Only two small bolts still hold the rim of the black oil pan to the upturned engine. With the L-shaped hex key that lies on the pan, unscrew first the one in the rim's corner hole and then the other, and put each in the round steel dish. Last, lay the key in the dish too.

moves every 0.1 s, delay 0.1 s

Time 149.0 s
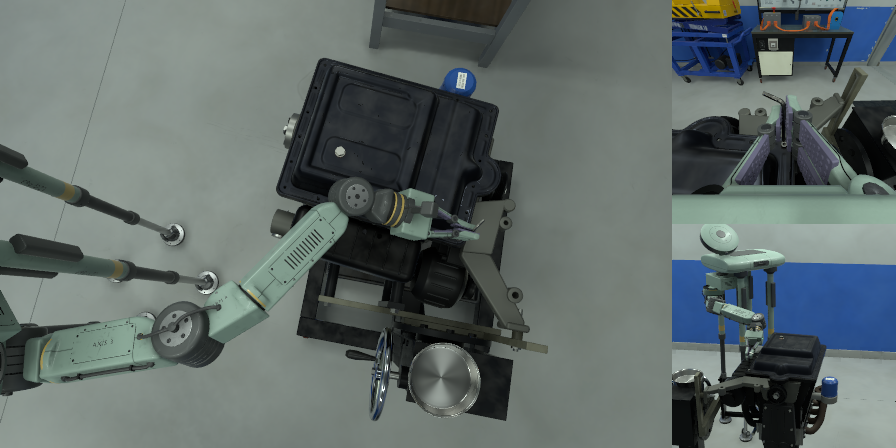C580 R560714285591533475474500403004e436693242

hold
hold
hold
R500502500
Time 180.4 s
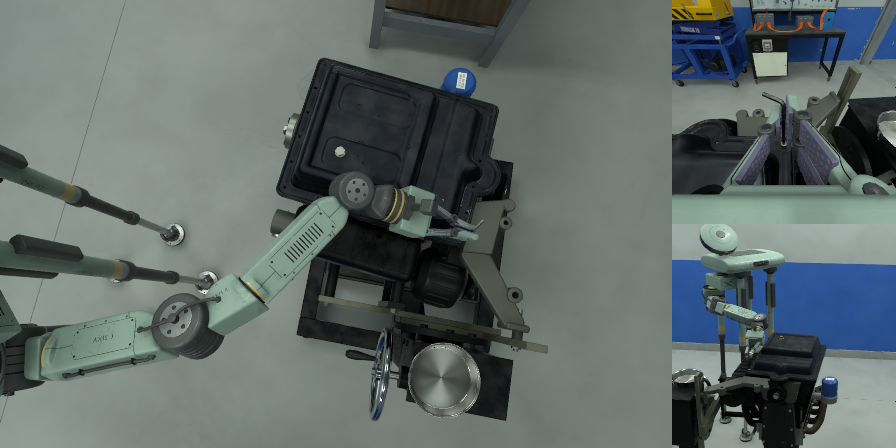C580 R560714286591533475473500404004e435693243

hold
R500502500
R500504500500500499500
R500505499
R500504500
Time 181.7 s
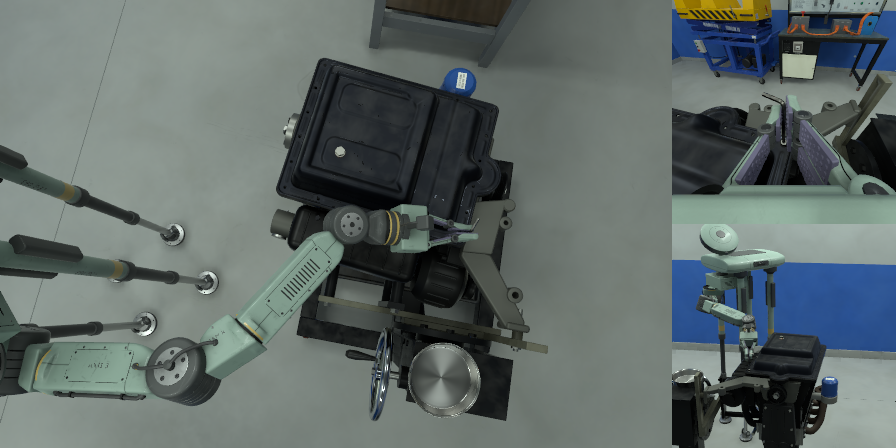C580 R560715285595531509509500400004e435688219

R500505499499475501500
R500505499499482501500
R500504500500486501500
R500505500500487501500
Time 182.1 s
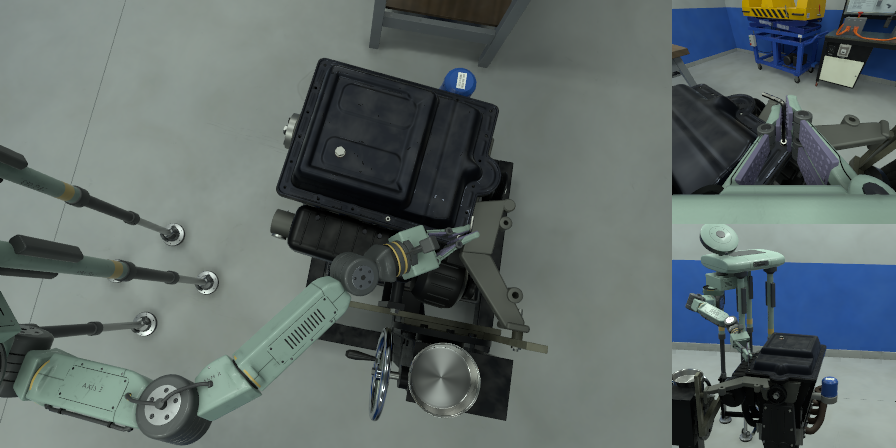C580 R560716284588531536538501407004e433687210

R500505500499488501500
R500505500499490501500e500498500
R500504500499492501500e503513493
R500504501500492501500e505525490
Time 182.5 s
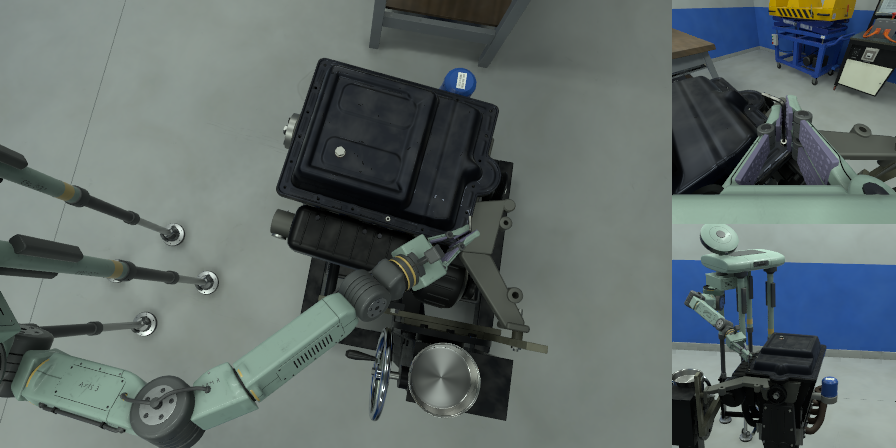C580 R560716284581532549552500414004e433686209

R500504501500491500500e506533490
R500503501500491500500e506535493
R500503500500491501500
R500502500500491500500
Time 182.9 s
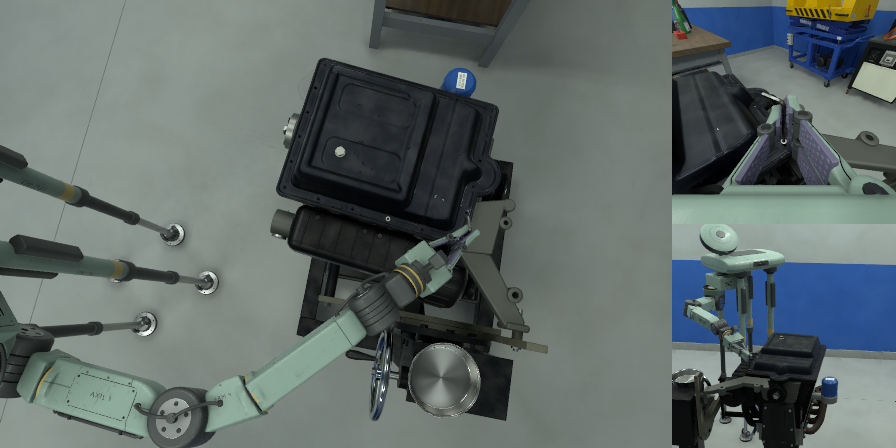C580 R561716284574532559562500421004e435699206

R501502500500489500500
R501502500500487500500
R500499500501491500500
R500495500501498500500
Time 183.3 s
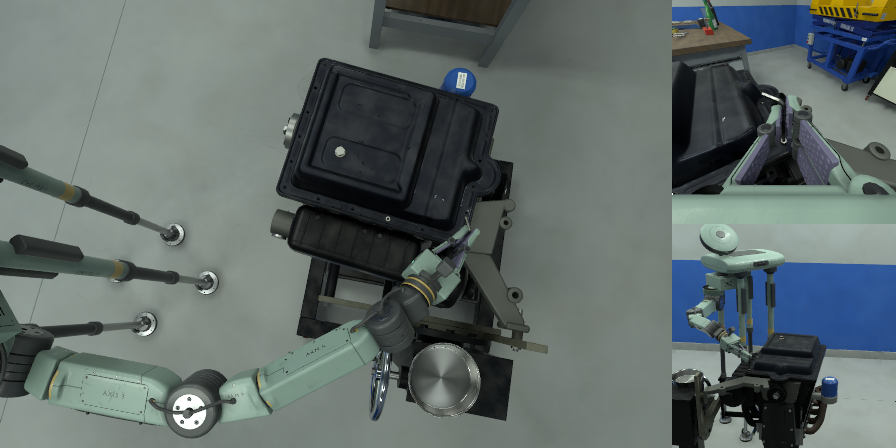C580 R561716283565532569573500432004e437708210

R499494500500505500500
R499494501500509500500e498488488
R499499501500511500500e496484487
R500500501500511500500
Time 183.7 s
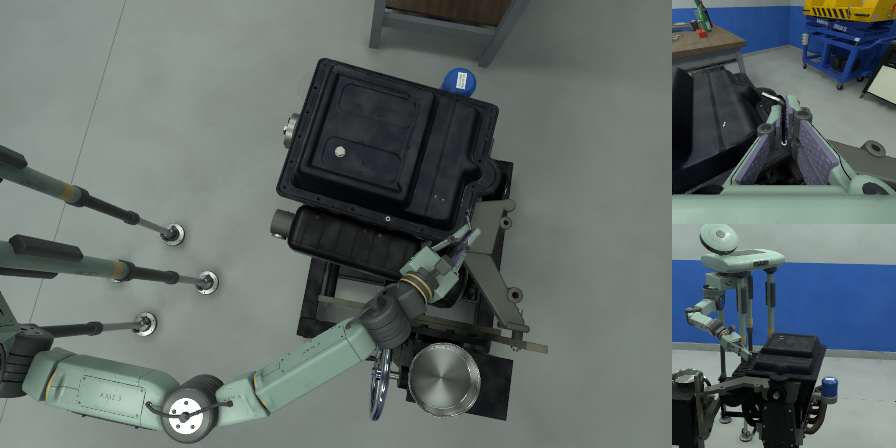C580 R561714284572532562565501424004e436703207

R499500501500511500500
R499500502500512500500
R499500501500511500500
R500500499500510501500e492458520
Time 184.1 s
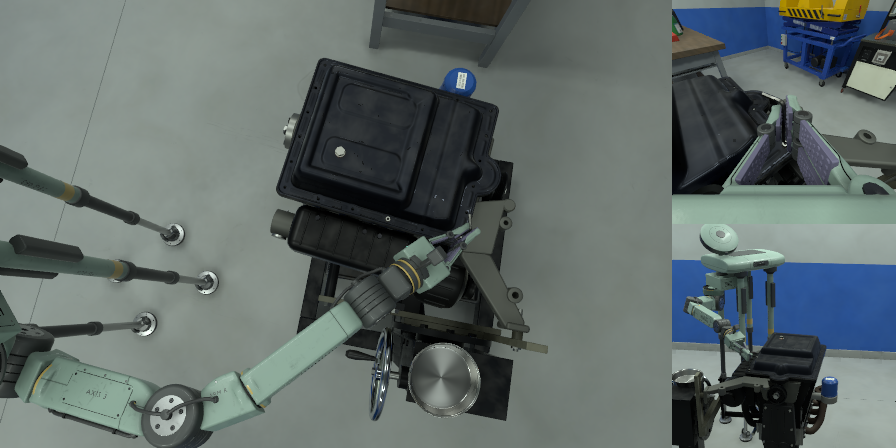C580 R560714285581531550552500415004e433686209

R500500498500509501500e494471518
R500502500500508501500
R500500500500508501500
R500500500501509500500
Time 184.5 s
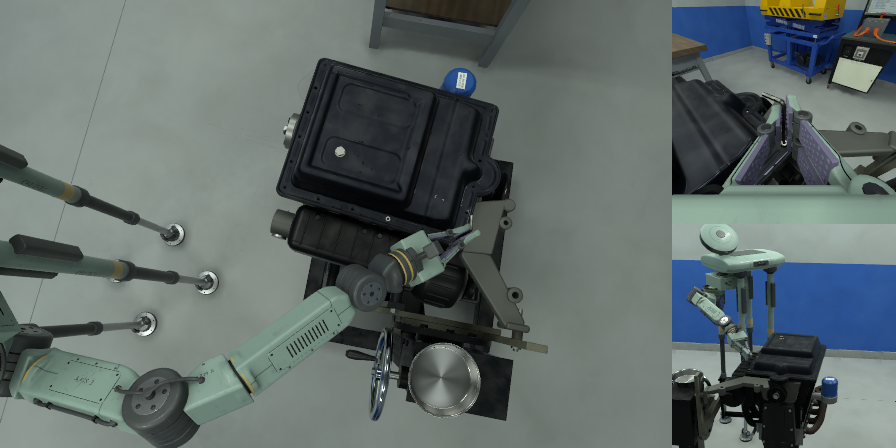C580 R560715284586532539542500409004e432680213

R501499500500508500500
R501499500500508500500
R500499501500508500500
R499500501500508500500
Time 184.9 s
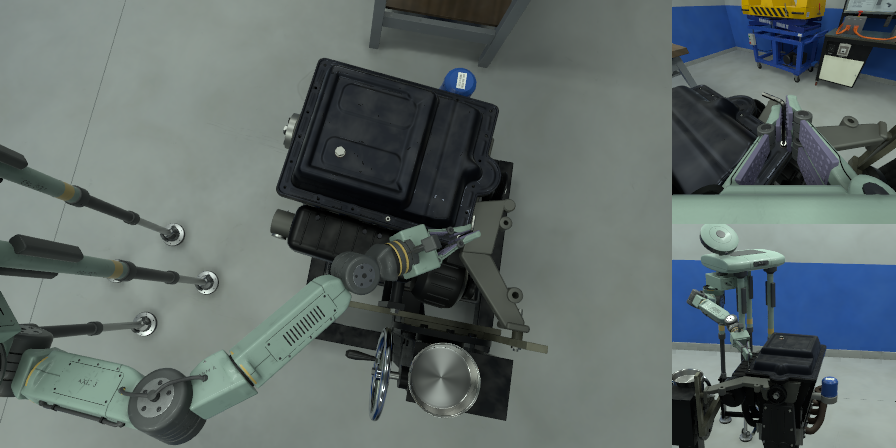C580 R560714284590532529530500405004e433683214

R500500501500508500500
R500500501500508500500
R500500500500508500500
R500500500500508500500
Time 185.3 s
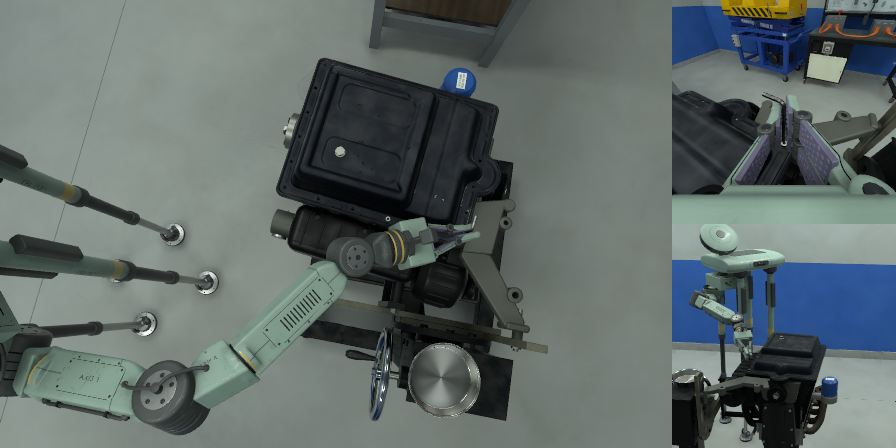C580 R560714284593532518519500402004e433683217

R500501501500508500500
R500501501500511500500
R501501502500523500500
R501500502500532500500
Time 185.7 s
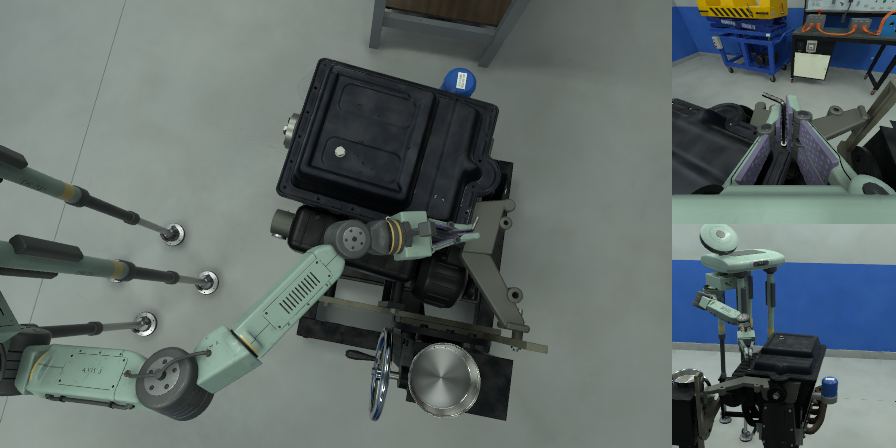C580 R561714285595532499499501400004e435685226

R499500504499527500500
R498500501499516499500
hold
R500500500
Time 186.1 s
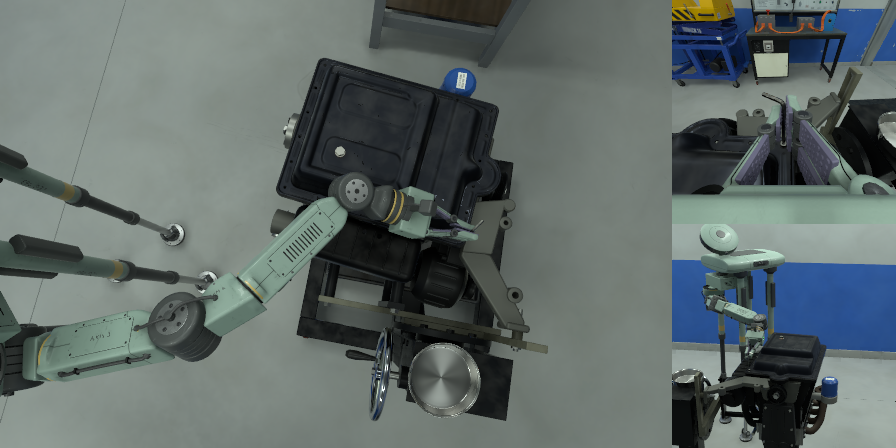C580 R560714285591532474473500404004e435691244

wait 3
R500500500
hold
hold
Re502506498
Re503510497
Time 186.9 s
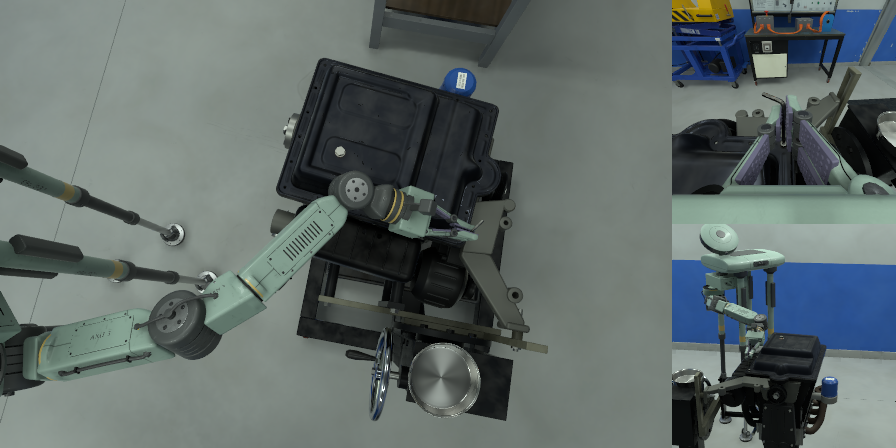C580 R560714285591531474473500404004e435691243

R500502499500500501500
R500503500
R500503500
R500504500
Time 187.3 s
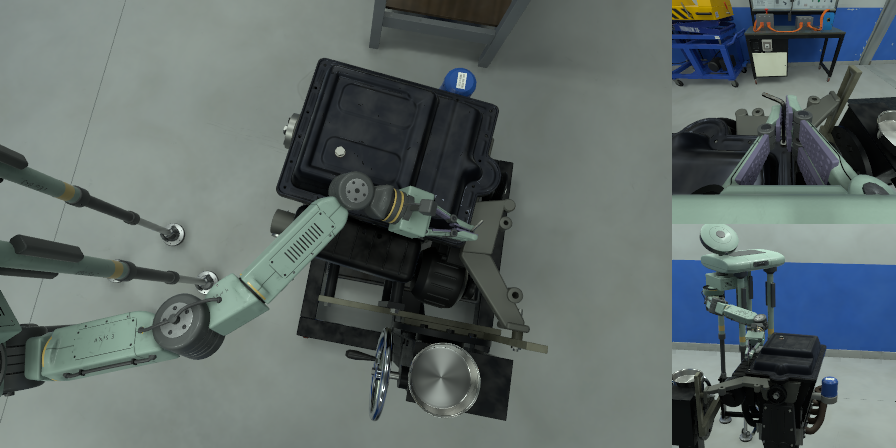C580 R560715286591532474473500404004e436693243

R500503500
R500503500500498500500
R500501500500493500500
R500500499501487500500
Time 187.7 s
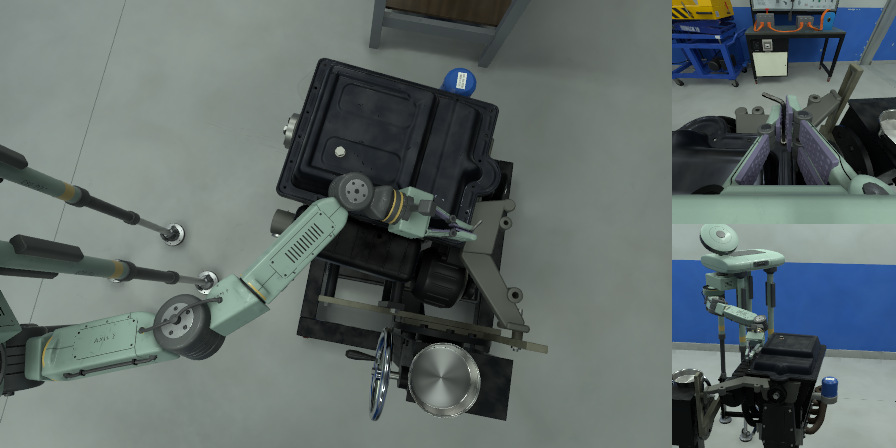C580 R560716286592532476475500403004e436693239

R500500498501480500500
R500500498500474500500
R500501498500470500500
R500501499499471500500
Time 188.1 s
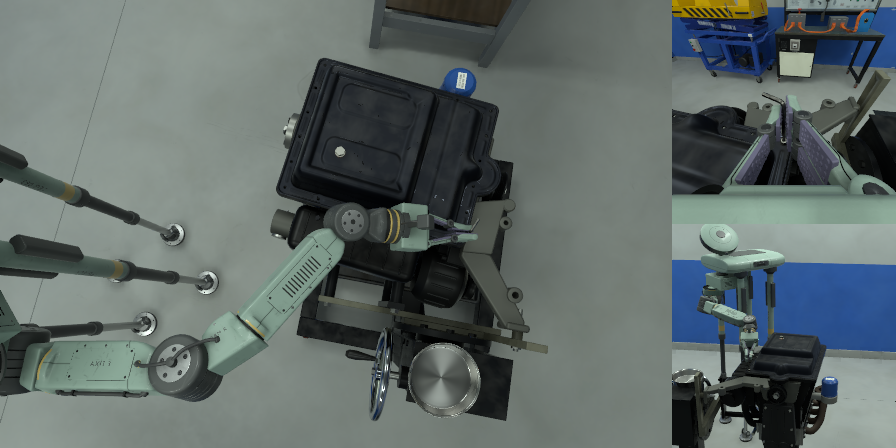C580 R560716285594532506506501400004e435690218

R500500500499476500500
R500501500499481500500e497500483
R499501500500484501500e498501488
R499501500500485501500e499504491
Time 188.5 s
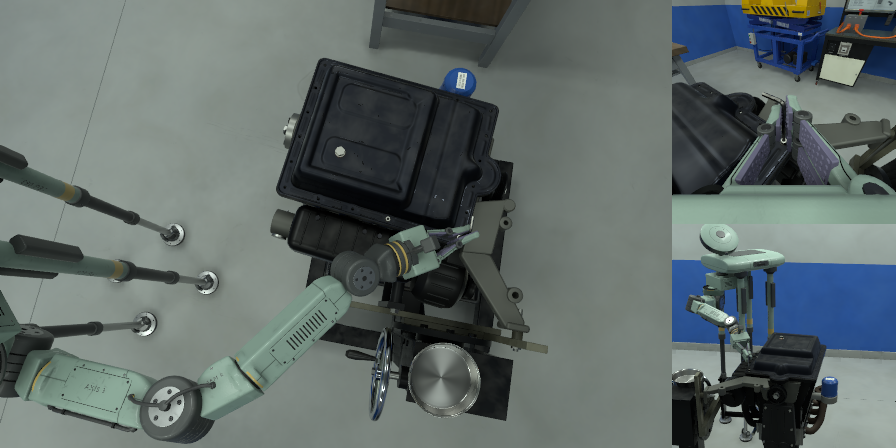C580 R560716284587532537539500408004e434690208

R500501500500486500500
R500500500500488500500
R500499500500489500500
R500499500500488500500
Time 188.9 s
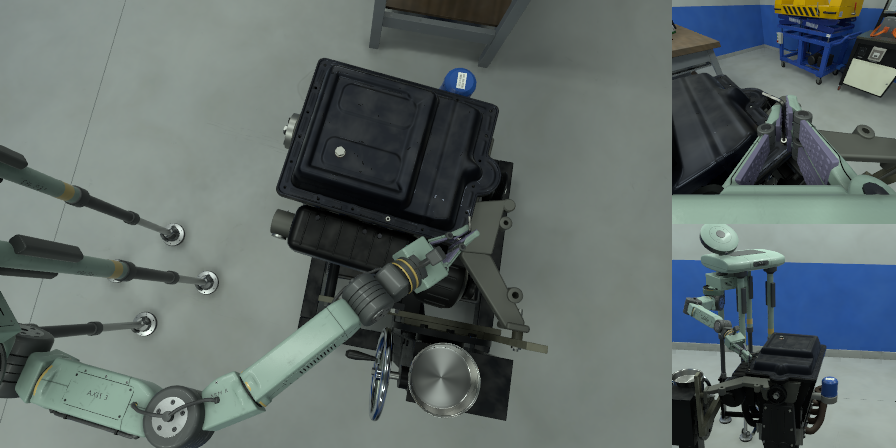C580 R561716284578533553556500417004e435698206

R500499500501487499500
R501499500501486499500
R500498500501488499500
R500496501500493499500
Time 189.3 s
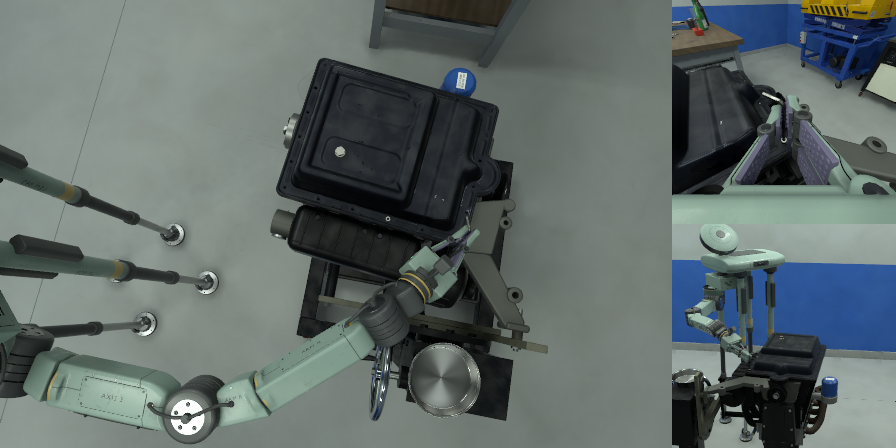C580 R561716283567533567571501429004e437709210

R500494501500500500500
R500493501500507500500
R500498500500511500500
R500500500500512499500
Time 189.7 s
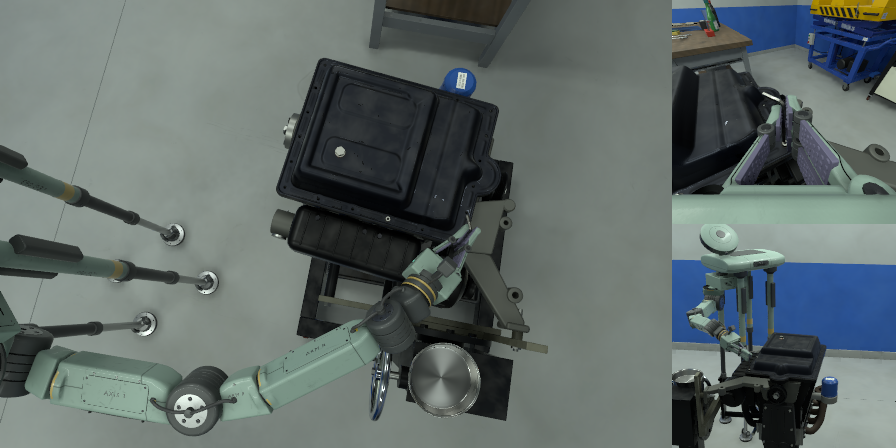C580 R561714284569532565569501427004e436706208

R499500501499513500500
R499499501499512500500
R499499500500512500500e494461505
R499501500500513501500e495469509
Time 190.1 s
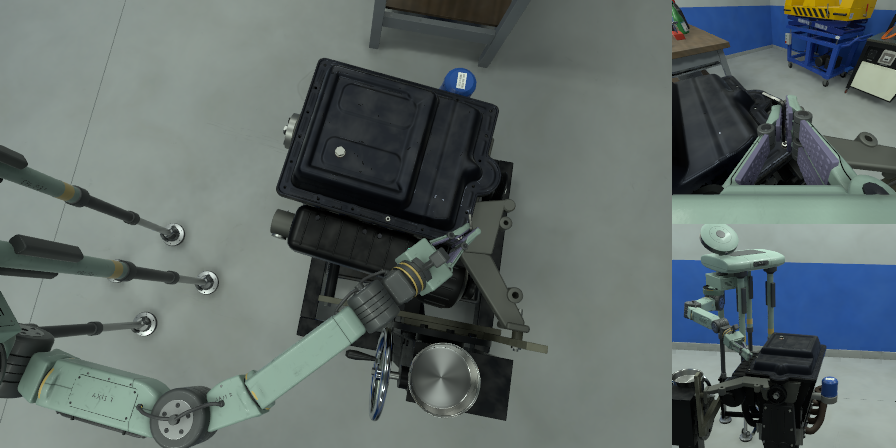C580 R561714284579532552555500416004e434692207

R499501501500513501500
R500499501501513501500
R500499501501513500500e501498508
R501499500500514500500
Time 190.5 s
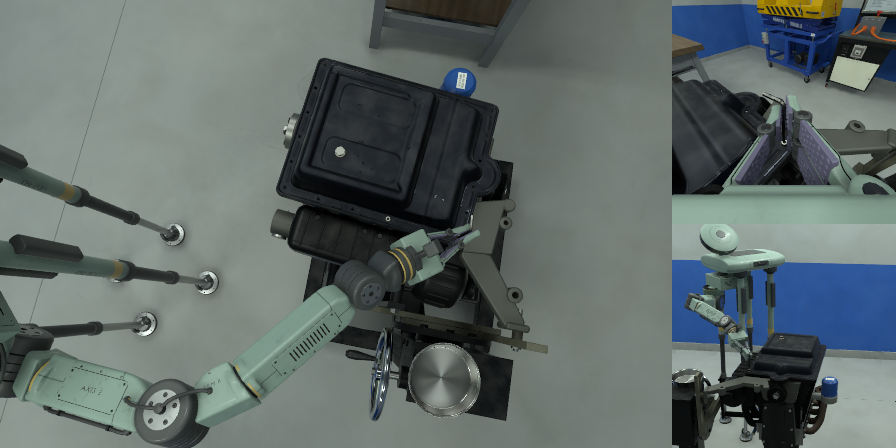C580 R560714284587533536538501408004e433687210

R500498501500514500500
R500500501500513500500
R500501501500513500500e501497518
R500500501500514500500e501493524
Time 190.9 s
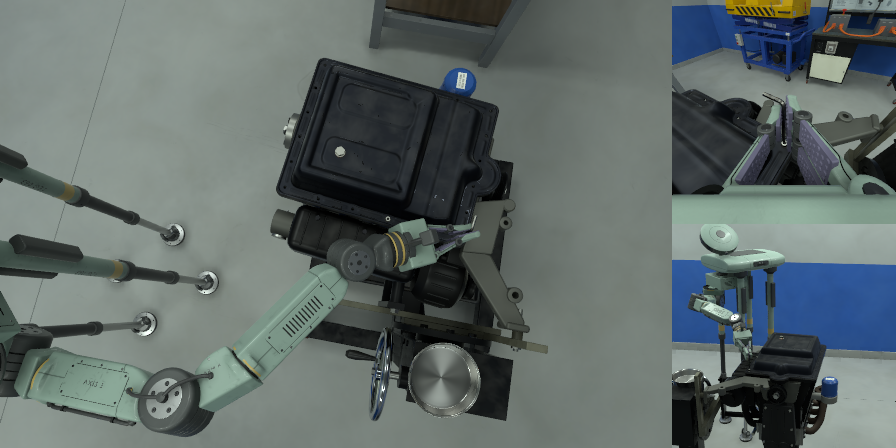C580 R560714285593533519520500402004e434687216

R501499502500524500500
R501500502500534500500
R499501503499529500500
R498501502499518500500
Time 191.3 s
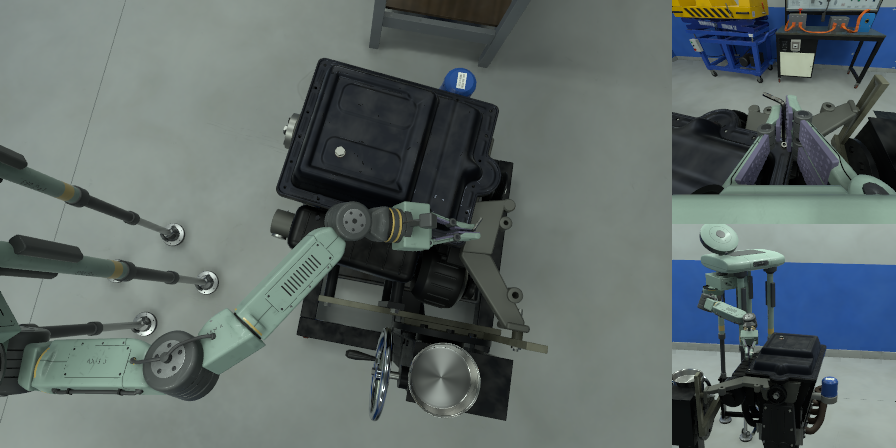C580 R561714286593533484483501401004e435690238

R499500499500508500500
hold
hold
R500501500
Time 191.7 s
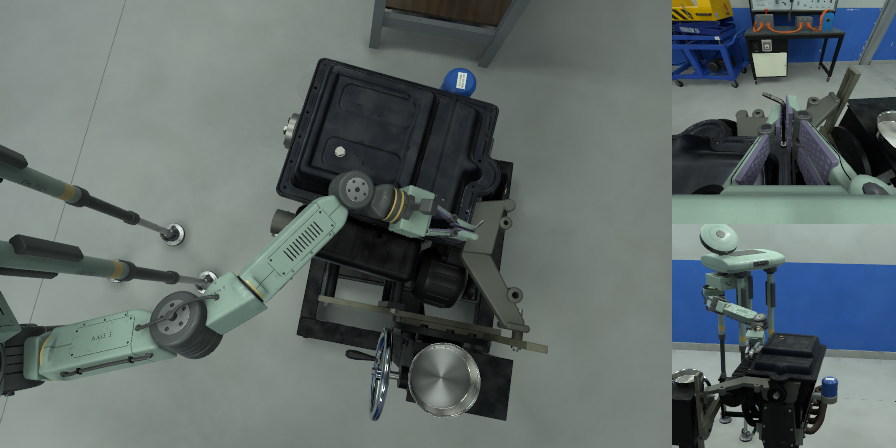C580 R560714286591532474473500404004e435691243

hold
R500503500
R500504500
R500505500
R500504500
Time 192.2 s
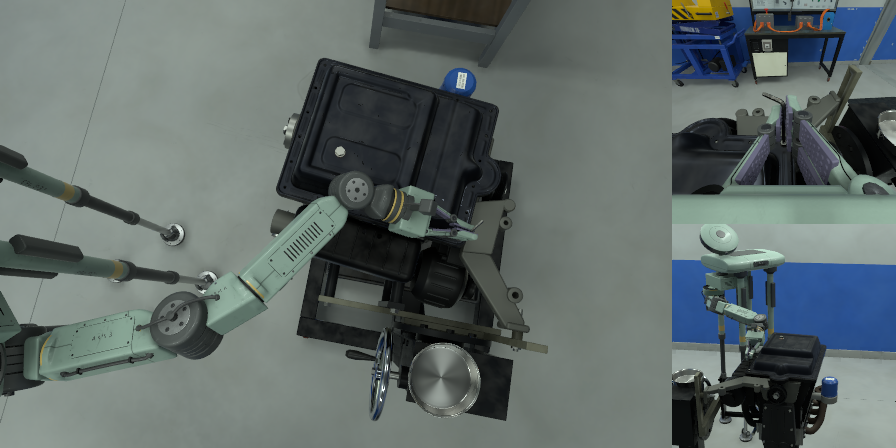C580 R560715286591532474473500404004e435692243

R500503500
R501504500500498500500
R501502499500494500500
R500501499500489500500
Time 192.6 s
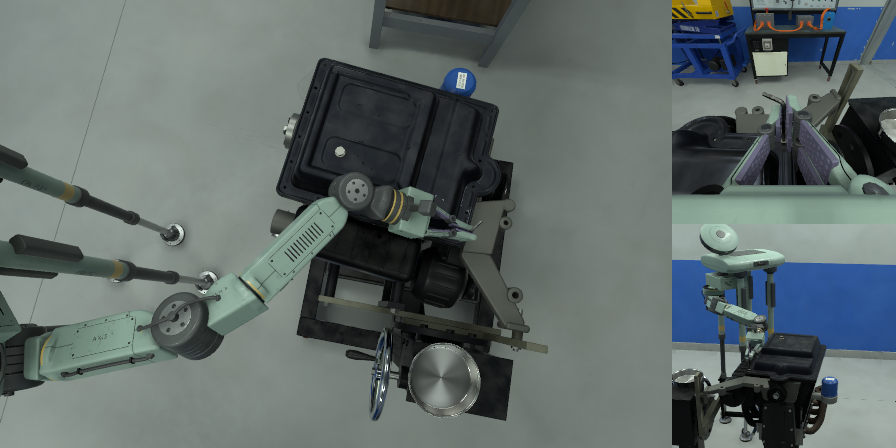C580 R560716286592532476475500403004e436691240

R501501499500482500500e500486459
R501501498500475500500
R501501498500471500500
R500501498500470500500
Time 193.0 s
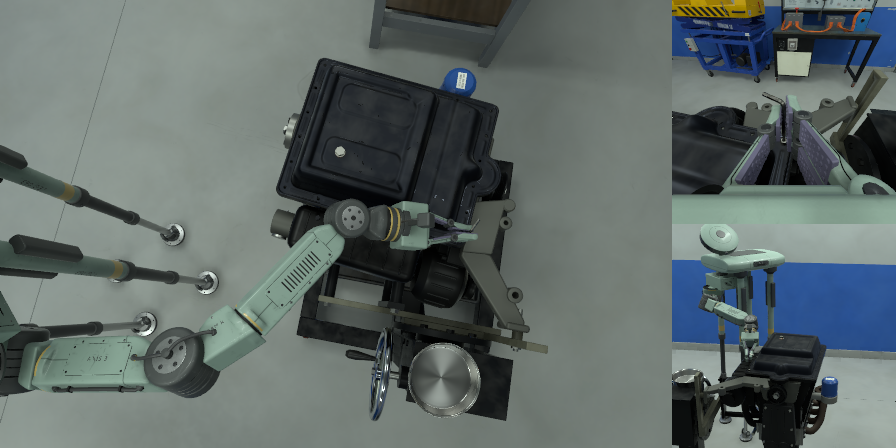C580 R560716285594533504504501400004e435687220

R500501499499476500500
R500501500499484500500e496495486
R500501501499488500500
R500502500500488501500e498495496
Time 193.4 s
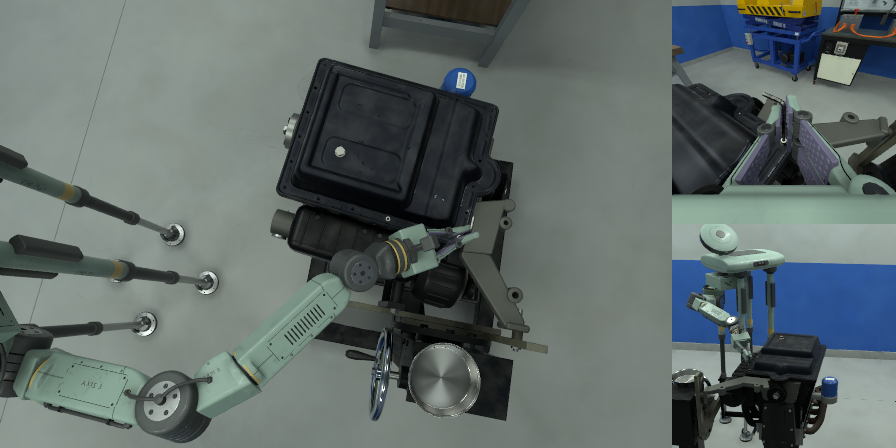C580 R560716284589533533535500406004e433685211

R500502500500488501500
R500502500499490500500e500503496
R500501500499491500500e503516491
R500501501500491500500e505526489
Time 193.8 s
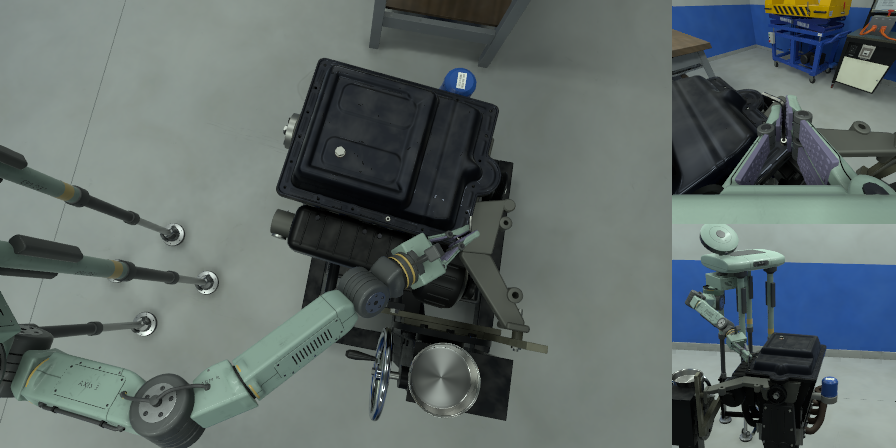C580 R560716284582533547550500413004e433687209

R500501501500490500500
R500500500500490500500
R501500500501490500500
R501500500501490500500
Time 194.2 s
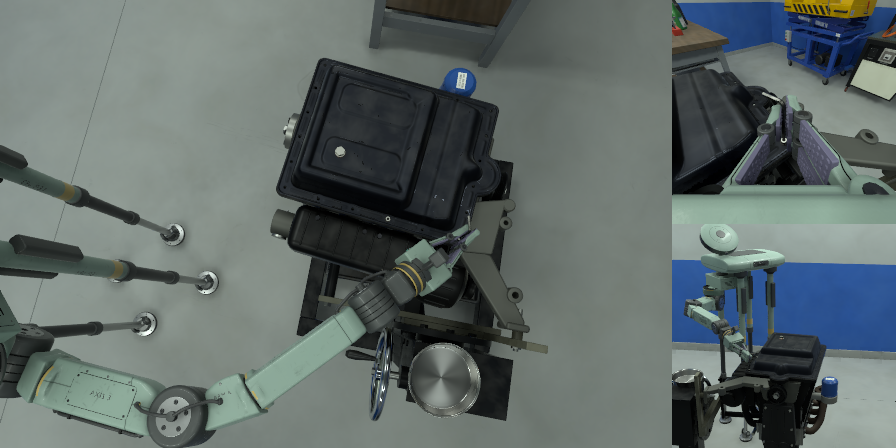C580 R561716284575533557561500421004e435701206

R501500500501488500500
R500499500501488499500
R500496500501493499500
R500494500500500500500
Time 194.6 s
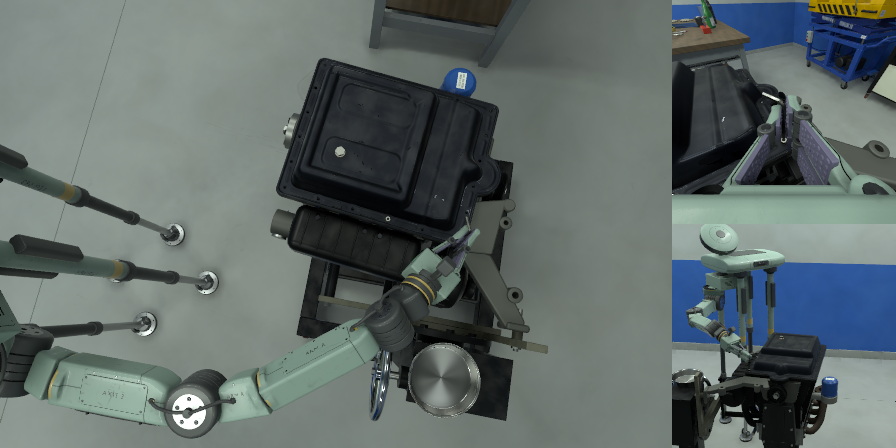C580 R561716283565533569573500432004e437708211

R500493501500507500500
R500497501500511499500
R500500501500513500500
R499500501500512500500
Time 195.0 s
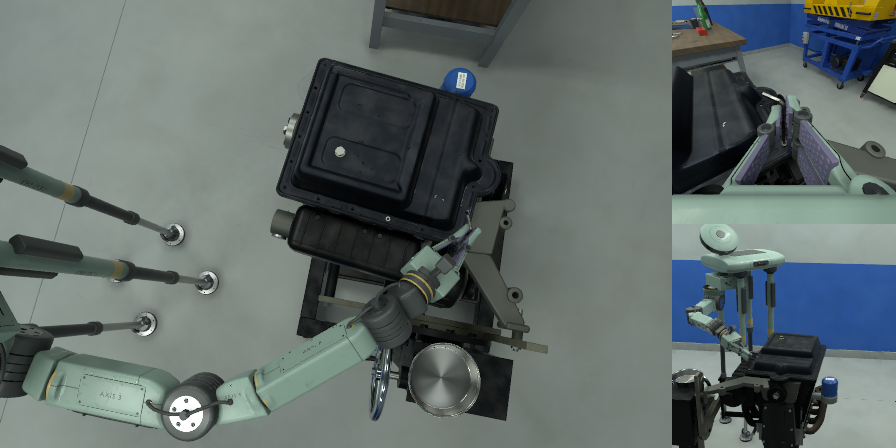C580 R561715284572533561565500424004e435701207

R498499502500512500500
R499500500500512500500e492454511
R500500499500512501500e492458518
R500500499500510501500
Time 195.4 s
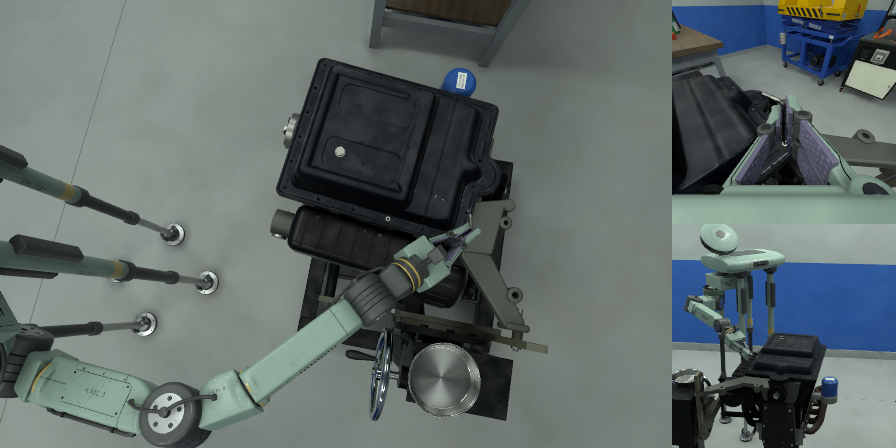C580 R560714284581532548551499414004e432684210

R500500500501509501500e496483513
R500501500501509501500
R500500501500509500500
R500499501500509500500
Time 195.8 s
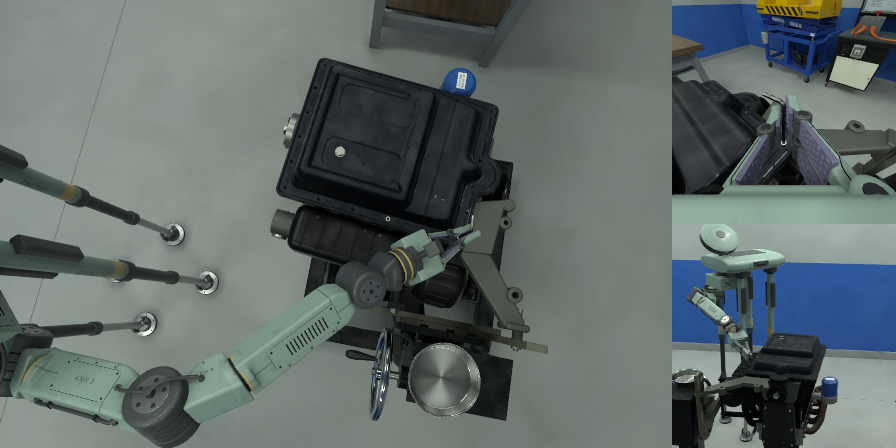C580 R560715284587533537539500408004e432681214

R500499501501509500500
R500500501500509500500
R500501501500509500500
R500500500500509500500
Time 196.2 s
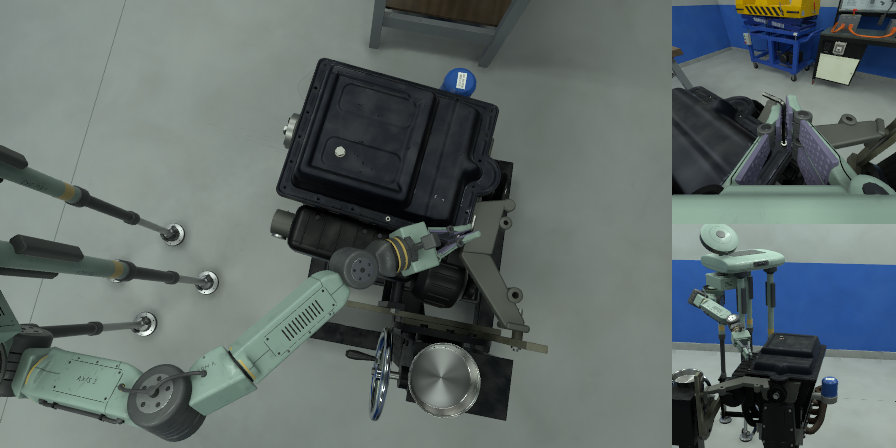C580 R560714285591533525527500404004e433682216

R500500500500509500500
R500500501500509500500
R500500501500509500500
R500499501500517500500
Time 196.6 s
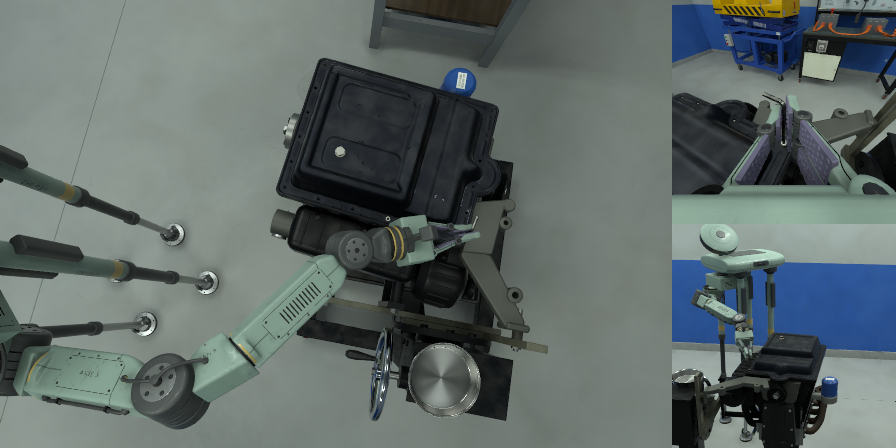C580 R560714285594533513514500401004e434683221

R501500501500530500500
R500500504500531500500
R498501503500521500500
R498500499499510500500
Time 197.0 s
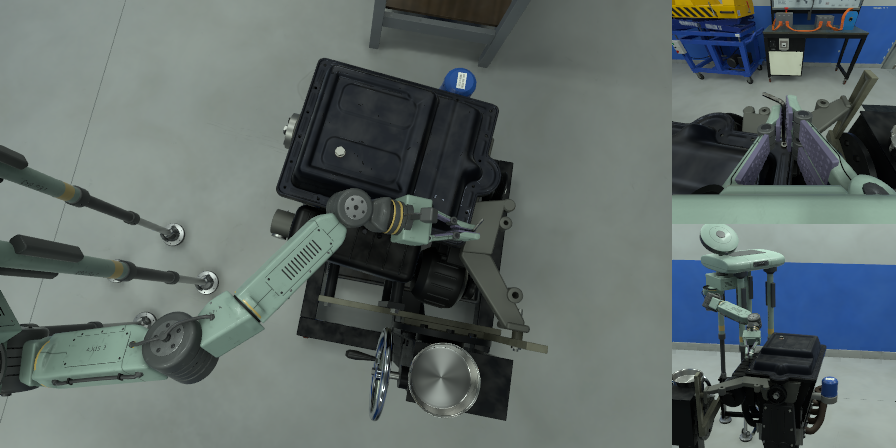C580 R561714286592533479478500402004e435689242

hold
hold
hold
hold
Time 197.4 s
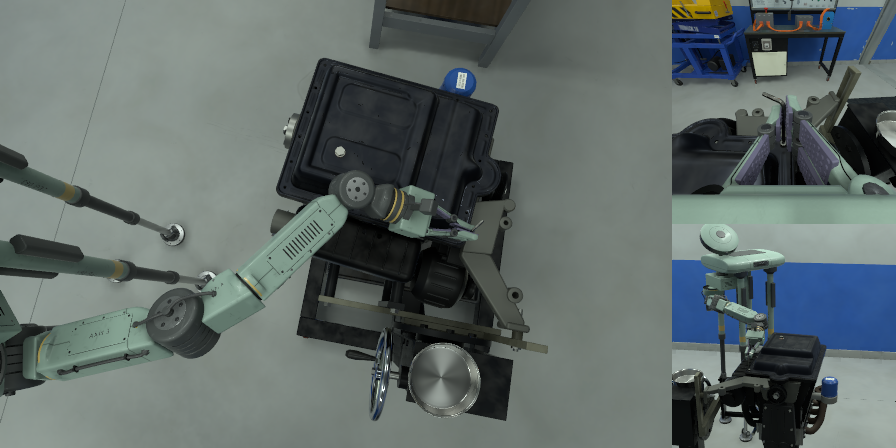C580 R560714285591533474473500404004e435690244

R500500500
R500500501e502505498
Re503510496
Re504512497
R501500499500500499500e503512496
